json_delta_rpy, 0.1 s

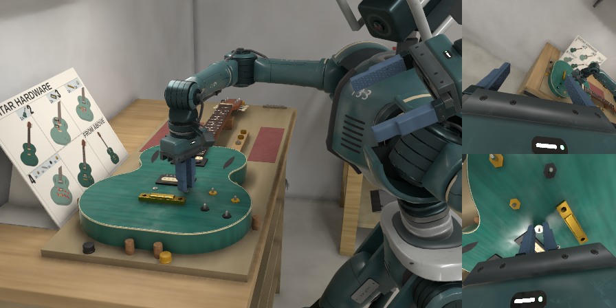R 466 -58 92, 0 0 -100, 59 81 0, 16. L 180 347 411, 89 -7 -46, 5 -97 24, 110. Base. Camera 357 994 616, 1 -92 -39, -100 -1 1

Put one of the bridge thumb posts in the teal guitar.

{"right": {"position": {"x": 0.1, "y": 0.0, "z": -0.7}, "grip": 0.00}}
